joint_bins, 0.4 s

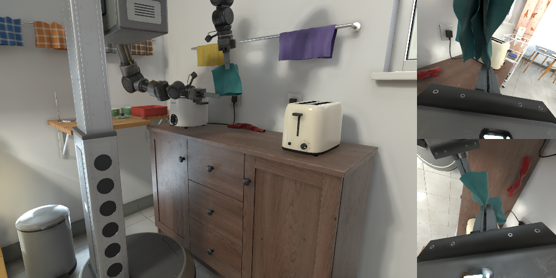R joints 104 16 -111 119 -69 -6 64, 467 -110 1147, 17 2 -99, 78 61 15, 3. L joints 17 19 -78 101 21 -12 21, 418 -92 1012, 60 -79 -13, -79 -61 0, 2. Torso joints 944. Base. Camera -315 -1018 1080, 58 79 -23, 80 -59 -1

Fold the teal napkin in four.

128 128 128 128 128 128 128 9 124 124 126 132 132 124 120 0 128 128 128 128
